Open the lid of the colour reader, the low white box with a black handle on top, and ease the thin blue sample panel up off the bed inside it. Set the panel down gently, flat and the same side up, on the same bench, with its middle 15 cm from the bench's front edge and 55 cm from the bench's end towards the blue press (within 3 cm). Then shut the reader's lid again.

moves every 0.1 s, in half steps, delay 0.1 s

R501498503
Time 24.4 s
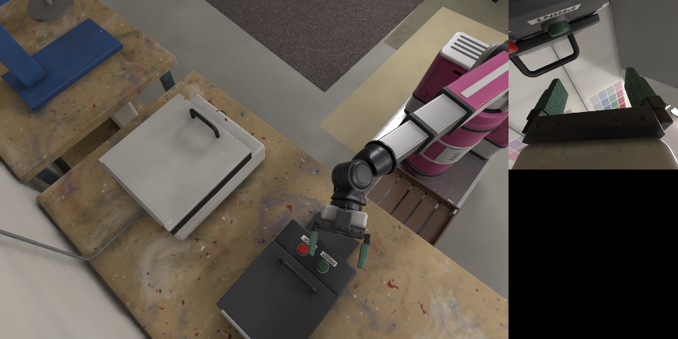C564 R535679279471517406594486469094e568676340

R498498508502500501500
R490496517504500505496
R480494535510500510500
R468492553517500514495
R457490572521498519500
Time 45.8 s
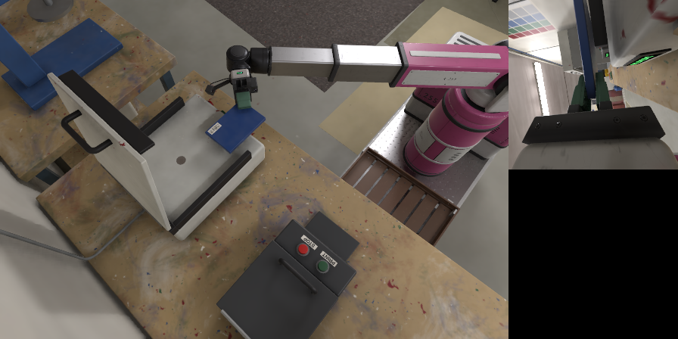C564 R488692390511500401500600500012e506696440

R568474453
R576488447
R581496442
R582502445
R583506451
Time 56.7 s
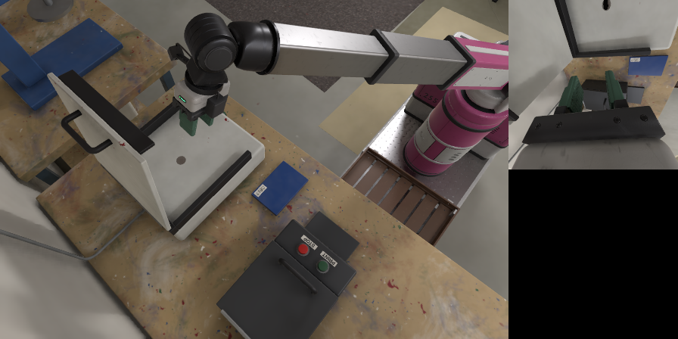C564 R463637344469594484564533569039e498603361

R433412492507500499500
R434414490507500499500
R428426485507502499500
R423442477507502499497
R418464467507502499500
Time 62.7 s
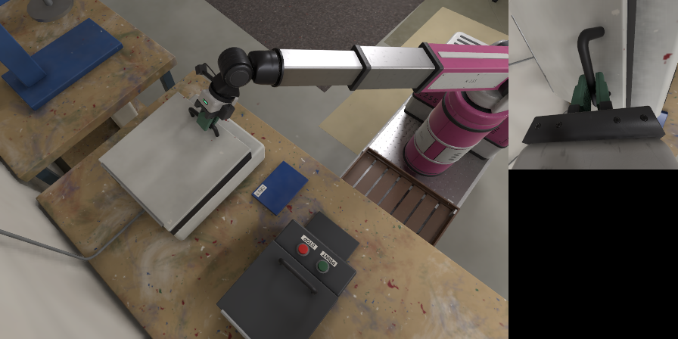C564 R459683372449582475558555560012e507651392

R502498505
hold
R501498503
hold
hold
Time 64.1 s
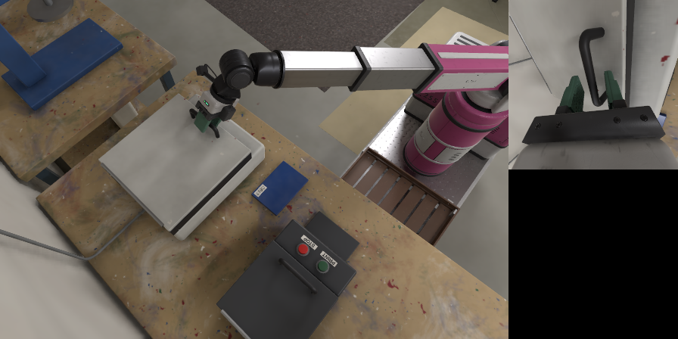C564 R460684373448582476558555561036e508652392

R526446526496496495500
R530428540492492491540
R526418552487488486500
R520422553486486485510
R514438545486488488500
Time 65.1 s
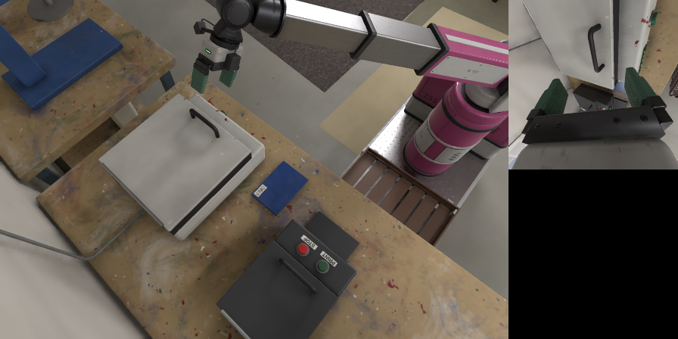C564 R468660386462584460557555561094e508630410

R500500504
hold
R500500504
R500500504
hold
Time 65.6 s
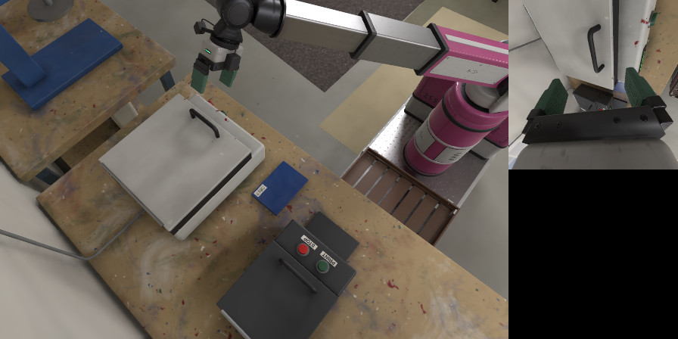C564 R467661386462584461557555561094e508630411

hold
hold
hold
hold
hold
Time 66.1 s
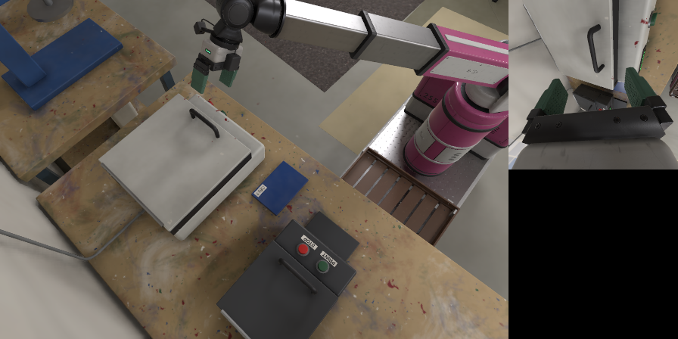C564 R467661387462584461557555561094e508630411

done
